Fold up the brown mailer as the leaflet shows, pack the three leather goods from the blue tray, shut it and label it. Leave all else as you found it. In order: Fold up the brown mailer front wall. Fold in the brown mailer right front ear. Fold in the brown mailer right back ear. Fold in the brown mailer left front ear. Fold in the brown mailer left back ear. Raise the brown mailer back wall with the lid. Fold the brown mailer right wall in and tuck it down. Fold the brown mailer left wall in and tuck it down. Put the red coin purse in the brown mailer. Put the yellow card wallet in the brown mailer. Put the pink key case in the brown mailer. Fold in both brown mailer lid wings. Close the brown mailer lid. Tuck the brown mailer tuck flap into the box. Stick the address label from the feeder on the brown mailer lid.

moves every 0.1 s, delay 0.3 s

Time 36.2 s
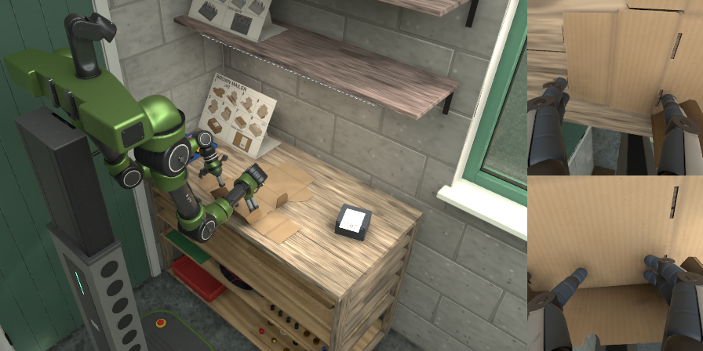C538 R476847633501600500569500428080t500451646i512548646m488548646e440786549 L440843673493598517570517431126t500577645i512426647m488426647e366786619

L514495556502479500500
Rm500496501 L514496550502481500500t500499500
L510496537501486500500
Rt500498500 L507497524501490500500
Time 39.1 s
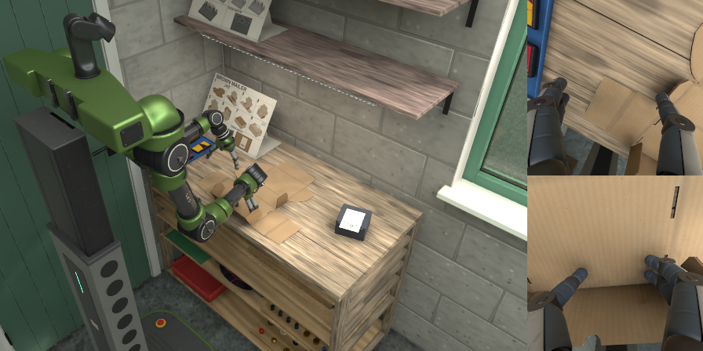C538 R476847633501600500569499428080t500451645i512549646m488549646e440786549 L450831698486598516591519462126t500572647i512426647m488426647e380776636

L491533509t500490505
L499525500t500489506
L506512494t500493503
Rm500495501 L510495491
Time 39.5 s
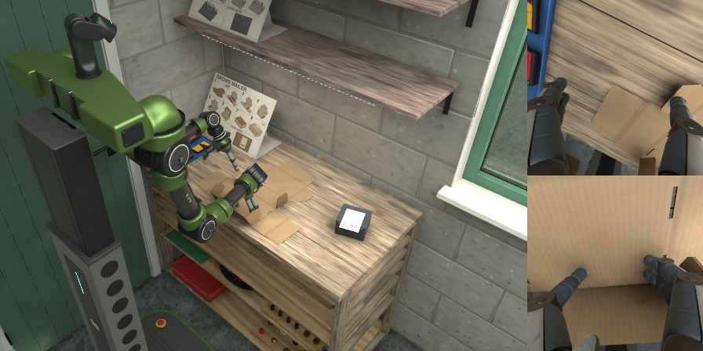C538 R476847633501600500569499428080t500450645i512547647m488547647e440786549 L446837703486598515590519461126t500586640i512426647m488426647e379776638

L510483490t500498501
L511477489
Rt500499500i500496500m500496501 L512478487
L515481485
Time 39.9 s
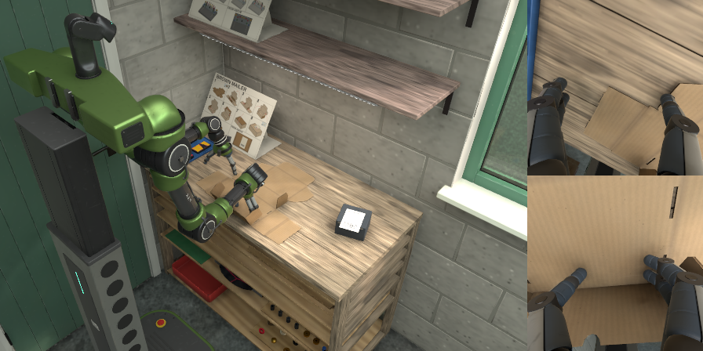C538 R476847633501600499569499428080t500450645i512548647m488548647e440786549 L447841702486598516590519461126t500575646i512426647m488426647e379776638

L517485482
L519489480
Rt500500501i500497501 L521492478
L523498477
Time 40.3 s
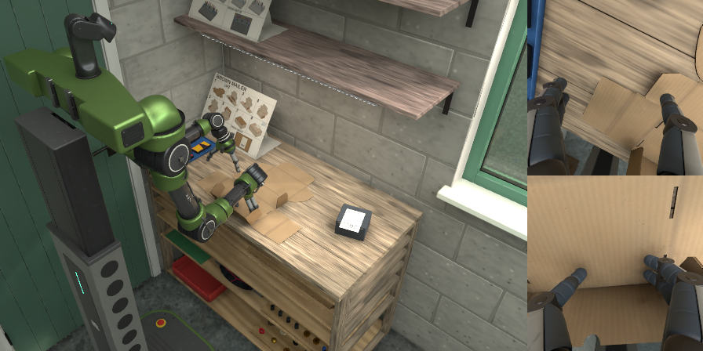C538 R476847633501600499569499428080t500450645i512548647m488548647e440786549 L452834697486598516590519461126t500575646i512426647m488426647e380776636

L525504476
L523513477
L521520479
L517526483
